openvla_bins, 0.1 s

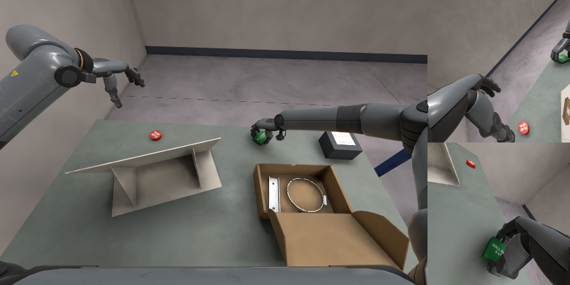R 221 -22 820, -1 61 79, -70 -58 43, 44, tips 17 15 123, 26 76 124, 6 76 124, -15 76 121. L -268 -158 540, 6 50 86, -42 79 -44, 85, tips 16 4 123, 28 -97 125, 6 -97 125, -17 -98 121. Base. Head 0 52. Camera 658, 0 -61 -79

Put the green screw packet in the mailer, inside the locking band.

128 123 121 128 128 128 79 128 128 128 128 128 128 128 128 128 128 128 128 128 128 128 128 128 128 225 128 128 128 128 128 128 128 128 128 128 128 128 128 128 128 128 128
